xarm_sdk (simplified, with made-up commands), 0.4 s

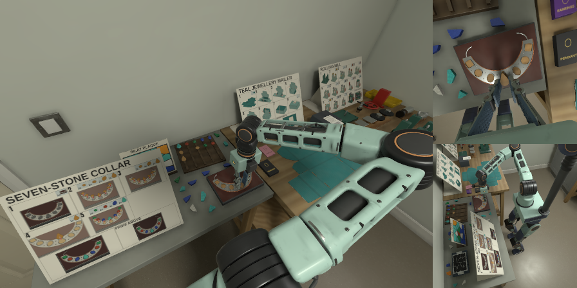R 340 -212 917, 1 -1 -100, -1 -100 1, 22. Base. Head -29 43. Camera -7 95 1556, 64 -35 -68, -48 -88 0
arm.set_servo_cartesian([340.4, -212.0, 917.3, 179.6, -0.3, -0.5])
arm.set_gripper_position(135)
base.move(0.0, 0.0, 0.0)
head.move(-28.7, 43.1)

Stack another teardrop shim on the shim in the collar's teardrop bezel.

arm.set_servo_cartesian([340.8, -212.3, 910.7, 179.6, -0.3, 0.0])
arm.set_gripper_position(197)
base.move(-0.1, 0.0, 0.0)
